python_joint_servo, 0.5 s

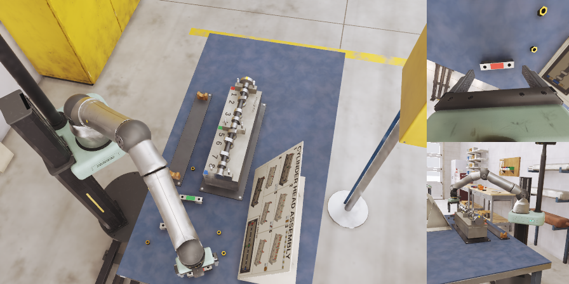R joints 72 59 -26 65 26 61 8, 98 -662 55, 0 0 -100, 96 -29 0, 108. Torso joints 575. Base. Camera 64 -971 1347, 23 46 -86, 83 -55 -7
arm.servo_j([1.252, 1.035, -0.454, 1.139, 0.450, 1.059, 0.137])
arm.gripper.move(0.108)
torso.move(0.575)
base.move(0.000, 0.000, 0.000)

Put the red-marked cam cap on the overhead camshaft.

arm.servo_j([1.254, 1.064, -0.443, 1.154, 0.459, 1.015, 0.130])
